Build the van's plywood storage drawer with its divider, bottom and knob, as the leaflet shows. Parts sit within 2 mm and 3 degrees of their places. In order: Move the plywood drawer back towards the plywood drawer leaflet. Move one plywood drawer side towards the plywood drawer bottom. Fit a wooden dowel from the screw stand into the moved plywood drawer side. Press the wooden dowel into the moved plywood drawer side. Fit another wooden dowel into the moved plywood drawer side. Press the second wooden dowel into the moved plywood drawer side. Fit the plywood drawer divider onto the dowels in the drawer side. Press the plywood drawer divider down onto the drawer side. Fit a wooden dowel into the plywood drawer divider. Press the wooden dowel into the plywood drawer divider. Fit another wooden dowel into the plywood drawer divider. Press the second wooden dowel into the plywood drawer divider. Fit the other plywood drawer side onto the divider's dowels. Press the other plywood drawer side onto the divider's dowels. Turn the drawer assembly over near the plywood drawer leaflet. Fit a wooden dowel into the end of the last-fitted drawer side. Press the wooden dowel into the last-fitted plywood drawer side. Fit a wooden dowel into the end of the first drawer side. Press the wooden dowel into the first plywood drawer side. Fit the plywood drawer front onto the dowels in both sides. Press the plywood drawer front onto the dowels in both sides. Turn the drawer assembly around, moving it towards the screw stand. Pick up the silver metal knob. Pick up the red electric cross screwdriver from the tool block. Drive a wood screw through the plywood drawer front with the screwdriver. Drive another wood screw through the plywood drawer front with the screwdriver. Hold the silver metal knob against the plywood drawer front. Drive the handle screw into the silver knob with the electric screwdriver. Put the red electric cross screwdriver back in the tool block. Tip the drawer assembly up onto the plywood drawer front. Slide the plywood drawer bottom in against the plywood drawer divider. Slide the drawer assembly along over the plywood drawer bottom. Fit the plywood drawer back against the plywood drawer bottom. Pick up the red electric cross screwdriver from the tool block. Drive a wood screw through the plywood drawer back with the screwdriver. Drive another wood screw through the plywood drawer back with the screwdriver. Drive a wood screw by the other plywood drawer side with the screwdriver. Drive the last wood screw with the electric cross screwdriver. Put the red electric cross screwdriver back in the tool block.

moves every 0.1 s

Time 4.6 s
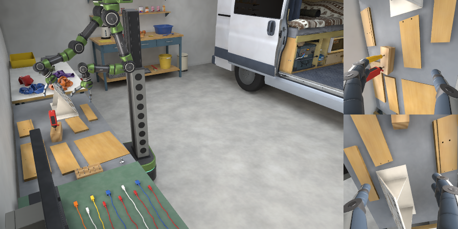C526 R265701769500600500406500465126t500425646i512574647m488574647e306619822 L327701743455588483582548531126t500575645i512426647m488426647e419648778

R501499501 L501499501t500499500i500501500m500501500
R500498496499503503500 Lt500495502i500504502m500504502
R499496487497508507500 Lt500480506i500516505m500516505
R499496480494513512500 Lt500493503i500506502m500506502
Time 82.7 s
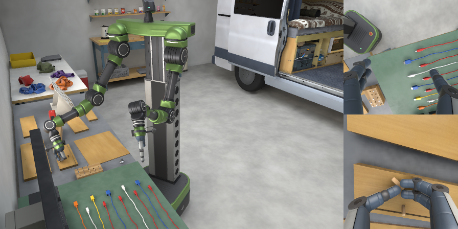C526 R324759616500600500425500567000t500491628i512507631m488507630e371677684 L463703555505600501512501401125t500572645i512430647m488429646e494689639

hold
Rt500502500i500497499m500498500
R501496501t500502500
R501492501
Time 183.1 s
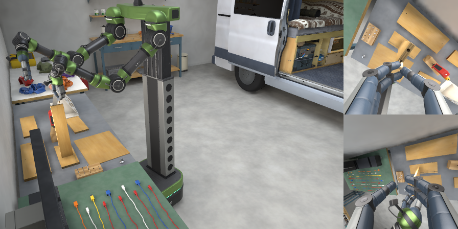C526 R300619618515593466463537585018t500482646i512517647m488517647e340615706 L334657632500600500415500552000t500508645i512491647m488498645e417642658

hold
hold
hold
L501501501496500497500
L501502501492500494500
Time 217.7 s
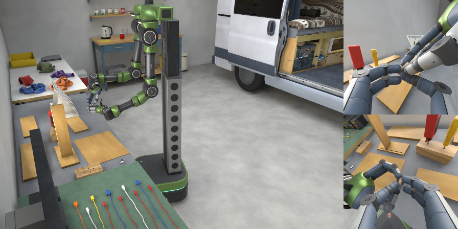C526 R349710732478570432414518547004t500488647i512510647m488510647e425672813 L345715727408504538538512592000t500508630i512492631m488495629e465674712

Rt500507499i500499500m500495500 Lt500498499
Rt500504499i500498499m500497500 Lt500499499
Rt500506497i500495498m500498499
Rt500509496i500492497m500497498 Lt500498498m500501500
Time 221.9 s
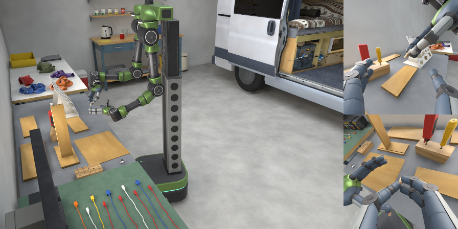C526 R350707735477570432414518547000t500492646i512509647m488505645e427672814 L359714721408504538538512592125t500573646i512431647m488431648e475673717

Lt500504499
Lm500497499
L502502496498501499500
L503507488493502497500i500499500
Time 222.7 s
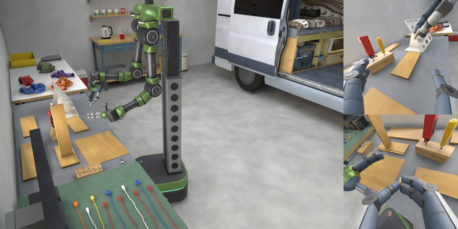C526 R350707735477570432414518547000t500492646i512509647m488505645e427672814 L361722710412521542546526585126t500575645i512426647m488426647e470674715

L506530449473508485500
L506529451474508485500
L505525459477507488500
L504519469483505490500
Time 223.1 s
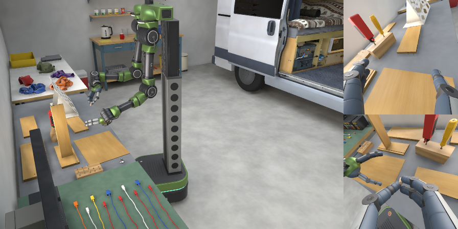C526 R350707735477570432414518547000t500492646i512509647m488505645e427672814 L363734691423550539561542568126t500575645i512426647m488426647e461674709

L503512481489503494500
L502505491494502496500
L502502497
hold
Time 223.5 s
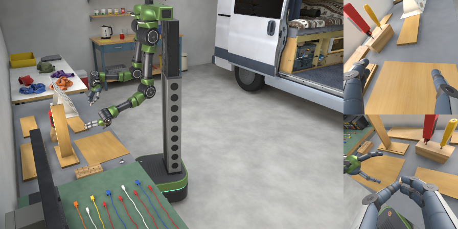C526 R350707735477570432414518547000t500492646i512509647m488505645e427672814 L364736687426557537564543563126t500575645i512426647m488426647e459673707

hold
hold
B502504504
B505514516
B508529532
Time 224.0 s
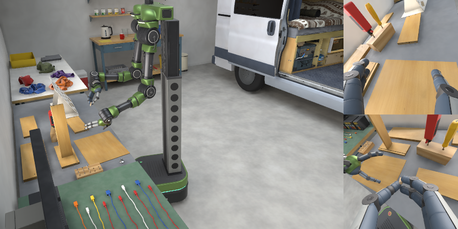C526 R350707732479570431413518545000t500492646i512509647m488505645e426672811 L365736684425557535563544564126t500575645i512426647m488426647e460673704

B511542546
B513550555
B514552558
B513548554
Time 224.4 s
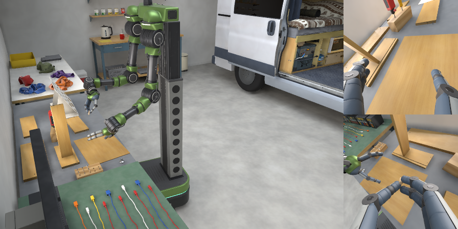C526 R358707689490570430407518531000t500492646i512509647m488505645e420672782 L380737645421557523552543574126t500575645i512426647m488426647e470673682

B510539544
B507526530
B503511514
hold
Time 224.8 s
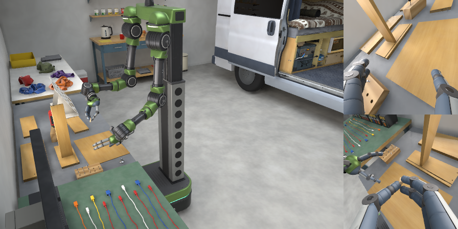C526 R367707666496570429404517522000t500492646i512509647m488505645e419673764 L393737624419556515545543578126t500575645i512426647m488426647e479673670

hold
L499499501
hold
hold
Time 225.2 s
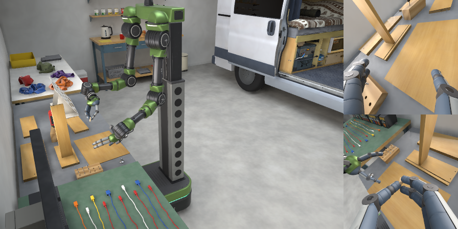C526 R365707668497570428404518522000t500492646i512509647m488505645e419672765 L392736626419557515545543578126t500575645i512426647m488426647e478673670

hold
hold
hold
hold
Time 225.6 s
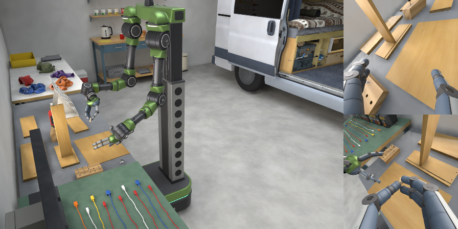C526 R366707667497570429404518522000t500492646i512509647m488505645e419672764 L392736625419557515545543578126t500575645i512426647m488426647e478673670

hold
hold
hold
R503488501502501499500
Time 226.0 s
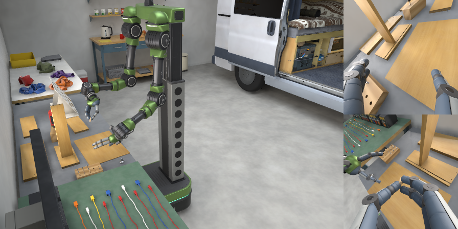C526 R366707667497570429404518522000t500492646i512509647m488505645e419672764 L392736625419557515545543578126t500575645i512426647m488426647e478673670

R504474503506503498500
R503455502511506497500
R500442498515508496500
R492434490519512495500
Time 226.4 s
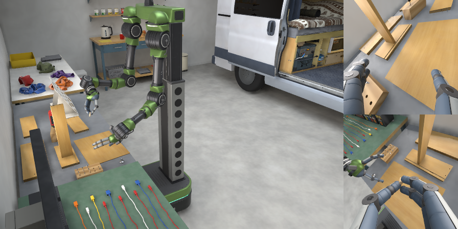C526 R366694668495578437406518530000t500492646i512509647m488505645e417672762 L392736625419557515545543578126t500575645i512426647m488426647e478673670

R483431481522516494500t500503499i500492497
R475433473523519493500
R471436467522521493500
R467441462520523493500
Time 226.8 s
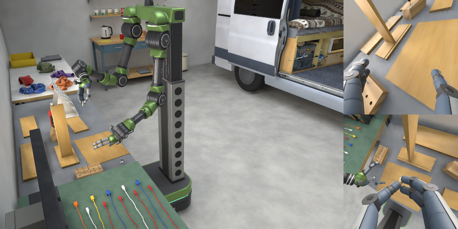C526 R358672660491592462416513553000t500492646i512509647m488505645e402664744 L392736625419557515545543578126t500575645i512426647m488426647e478673670

R465446457518525494500
R462454452516526494500
R461464449513526495500t500504498
R461481452510522496500t500505498i500491496m500499500
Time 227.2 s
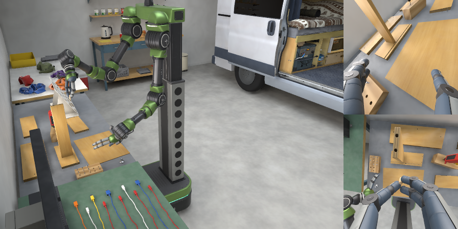C526 R345655643490598485437506578000t500492646i512509647m488505645e387645722 L392736625419557515545543578126t500575645i512426647m488426647e478673670

R465496459507518497500t500506498i500490496m500498500
R475507473504511498500m500498499
R486511486501506500500t500507497i500489495m500497499
R494510496
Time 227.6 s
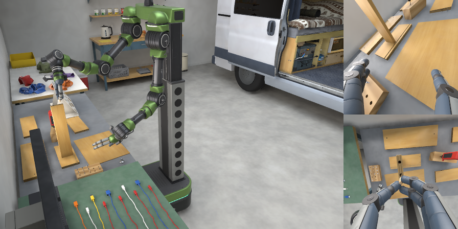C526 R335655631492600494451501587000t500492646i512509647m488503645e381632713 L392736625419557515545543578126t500575645i512426647m488426647e479673670

R498506500499501501500t500506498m500499500
Rt500503499i500491497m500502501
Ri500492497
hold
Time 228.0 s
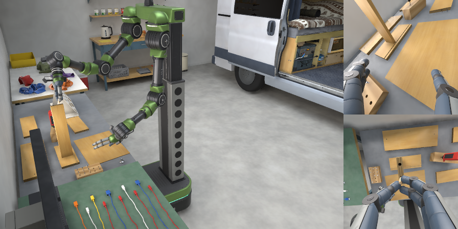C526 R335657631491599494452501588000t500492646i512509647m488504645e382632713 L392736625419557515545543578126t500575645i512426647m488426647e479673670

hold
hold
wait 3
R501499503
hold
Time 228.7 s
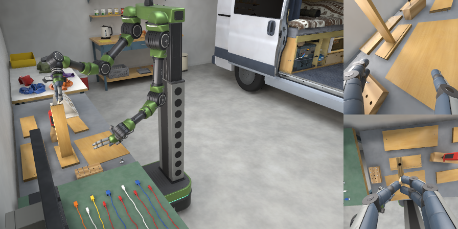C526 R334657631491599494452501588000t500492646i512509647m488505645e382633713 L392736625419557515545543578126t500575645i512426647m488426647e479673670

R501499503
hold
hold
R501502502500500499500
R500505503500500498500
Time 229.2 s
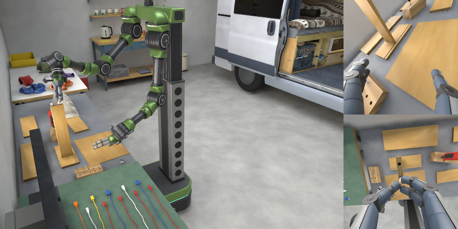C526 R335657631492599494452502588000t500492646i512509647m488505645e382633713 L392736625419557515545543578126t500575645i512426647m488426647e479673670

R500506503
R500505502
hold
R501501502
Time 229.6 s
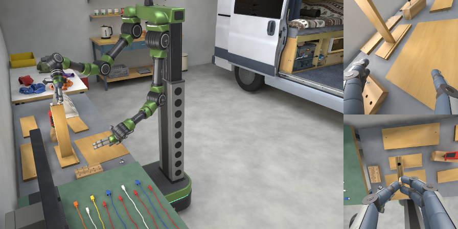C526 R335659632493600494452502588000t500492646i512509647m488505645e382633714 L392736625419557515545543578126t500575645i512426647m488426647e479673670

R501500502
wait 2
R500502502
R501503502
R501503502
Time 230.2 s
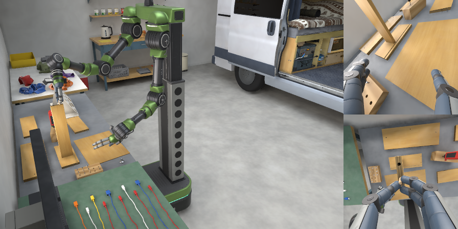C526 R335660632493600494452502588000t500492646i512508647m488505645e382633714 L392736625419557515545543578126t500575645i512426647m488426647e479673670

Rt500505498m500499500
Ri500491496m500499499
Rt500506497m500498499
Rt500507497i500490496m500498499
Rt500506497i500493497
Rt500502500i500497499m500499500
Rt500499500i500501500m500501500
Rt500497500i500502500m500503500
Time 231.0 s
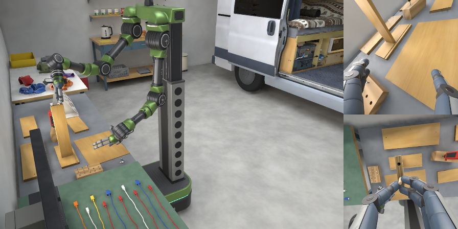C526 R335660632493600494452502588000t500491646i512510647m488503645e382634714 L392736625419557515545543578126t500575645i512426647m488426647e479673670

Rt500496500i500503500m500505500
Rt500496500i500504500m500506501
Rt500492500i500507500m500510501
hold
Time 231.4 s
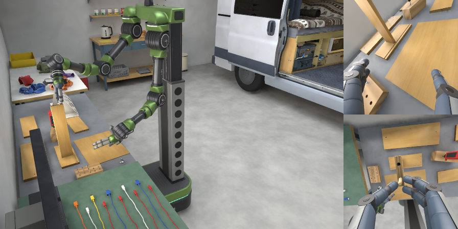C526 R335660632493600494452502588012t500484646i512515647m488511646e382634714 L392736625419557515545543578126t500575645i512426647m488426647e479673670

Rt500496500m500507501
Ri500501500
R500498502
R498492503501500499500
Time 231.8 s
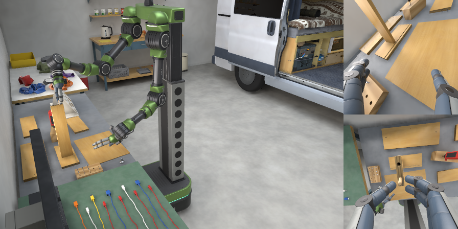C526 R335660632493600494452502588018t500482646i512517647m488516646e382634714 L392736625419557515545543578126t500575645i512426647m488426647e479673670

R496485505502500498500
R492484508504500495500
R489488511505500494500
R491496510504500495500
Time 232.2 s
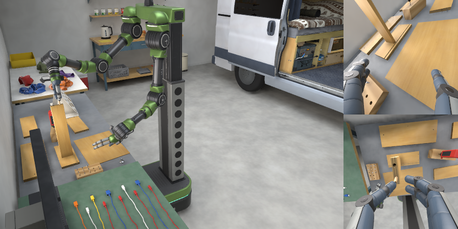C526 R332656634499600499452500588018t500482646i512517647m488516646e378629713 L392736625419557515545543578126t500575645i512426647m488426647e479673670

R495504506
R499509503
R500512503
R500515503
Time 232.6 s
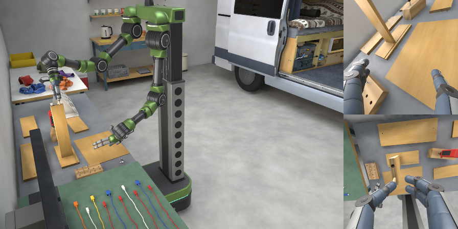C526 R331657635500600499452501588017t500483645i512517647m488516646e377627713 L392736625419557515545543578126t500575645i512426647m488426647e479673670

R499517503t500499500
R499519503
R499521503
R499523503t500497502
